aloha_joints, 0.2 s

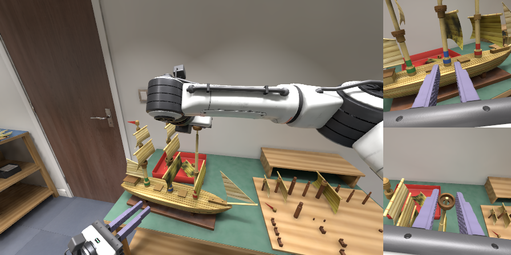R joints 111 14 -92 94 51 -103 -84, 610 -102 437, 78 -36 -51, -43 -90 -1, 34. L joints 10 43 -38 103 -43 5 82, 545 106 146, 75 -66 -9, -66 -75 0, 30. Torso joints 390. Base. Camera 161 -14 624, 91 -14 -40, -15 -99 0
[0.175, 0.746, -0.659, 1.802, -0.757, 0.083, 1.439, 0.23, 1.934, 0.250, -1.604, 1.637, 0.895, -1.806, -1.462, 0.26, 0.390, 0.000, 0.000, 0.000]

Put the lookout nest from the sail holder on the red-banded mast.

[0.175, 0.746, -0.660, 1.802, -0.757, 0.083, 1.439, 0.23, 1.875, 0.256, -1.641, 1.678, 0.848, -1.795, -1.402, 0.19, 0.390, 0.000, 0.000, 0.000]
